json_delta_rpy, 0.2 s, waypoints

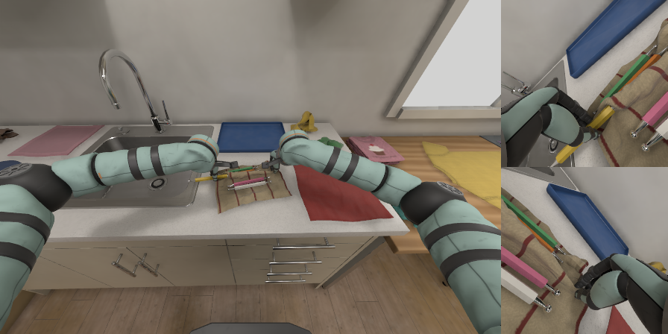R 595 -89 931, 0 0 -100, 99 14 0, 0, tips 12 38 102, 19 45 105, 3 46 104. L 563 124 939, 0 -2 -100, -98 -21 0, 6, tips 12 -28 105, 15 -47 105, 3 -47 106. Base. Head 0 35. Camera 155 0 1362, 73 0 -68, 0 -100 0

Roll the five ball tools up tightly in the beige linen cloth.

{"right": {"position": {"x": 0.1, "y": -0.3, "z": -0.1}, "thumb": {"thumb_x": 5.0, "thumb_y": 24.7, "thumb_z": -14.2}, "index": {"index_x": -2.8, "index_y": -18.0, "index_z": -9.3}, "middle": {"middle_x": 1.3, "middle_y": -8.2, "middle_z": -4.0}}, "left": {"position": {"x": -0.7, "y": 6.1, "z": 0.8}, "rotation": {"roll": 0.1, "pitch": 0.1, "yaw": 0.1}, "grip": 0.00, "thumb": {"thumb_x": 3.0, "thumb_y": -22.8, "thumb_z": -8.7}, "index": {"index_x": 1.3, "index_y": 14.3, "index_z": -5.4}, "middle": {"middle_x": 0.7, "middle_y": 8.6, "middle_z": -4.0}}, "base": {"forward": 0.1, "left": -0.1, "turn_left": 0.0}}
